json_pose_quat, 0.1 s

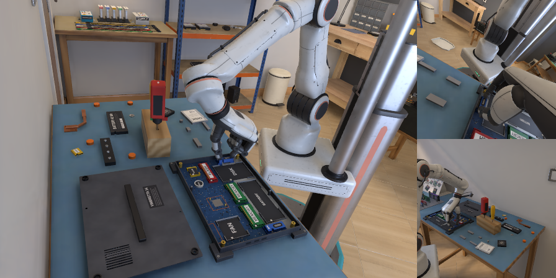R 324 258 840, 6 -11 -99, -88 -47 0, 13, tips 22 43 176, 22 91 177, 9 64 88, -14 61 79, -31 60 72. Base. Camera 361 1015 1345, 3 -85 -52, -99 -11 13
{"arm": {"position": [0.324, 0.258, 0.840], "rotation": [0.030, 0.857, -0.512, 0.054], "gripper": 0.013, "thumb": [0.022, 0.043, 0.176], "index": [0.022, 0.091, 0.177], "middle": [0.009, 0.064, 0.088], "ring": [-0.014, 0.061, 0.079], "little": [-0.031, 0.060, 0.072]}, "base": [0.000, 0.000, 0.000]}

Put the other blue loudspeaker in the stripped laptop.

{"arm": {"position": [0.324, 0.258, 0.838], "rotation": [0.030, 0.857, -0.511, 0.054], "gripper": 0.000, "thumb": [0.022, 0.054, 0.173], "index": [0.023, 0.080, 0.174], "middle": [0.009, 0.063, 0.093], "ring": [-0.014, 0.060, 0.081], "little": [-0.030, 0.058, 0.075]}}
